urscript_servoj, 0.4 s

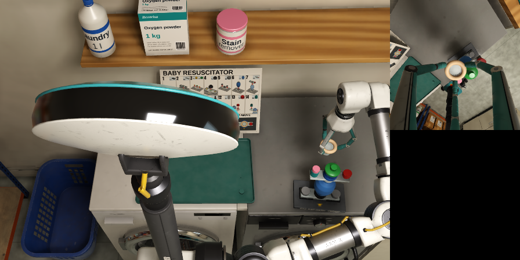R joints 123 73 -101 80 -85 109 -12, 487 -495 301, 1 0 -100, -95 -31 -1, 54, tips 0 -31 199, 29 18 199, -29 17 200. Torso joints 367. Base. Camera -262 -110 1564, 54 6 -84, 4 -100 -4
servoj([2.1389, 1.2794, -1.7608, 1.3979, -1.4816, 1.9027, -0.2020])
rq_move(177)
set_thumb([0.000, -0.031, 0.199])
set_index([0.029, 0.018, 0.199])
set_middle([-0.029, 0.017, 0.200])
set_torso([0.367])
set_base([0.000, 0.000, 0.0000])

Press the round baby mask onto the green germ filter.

servoj([2.3486, 1.3916, -1.8685, 1.4980, -1.4709, 2.0114, -0.6040])
rq_move(198)
set_thumb([0.000, -0.013, 0.194])
set_index([0.003, 0.003, 0.192])
set_middle([-0.003, 0.002, 0.192])
set_base([0.000, 0.000, -0.0001])
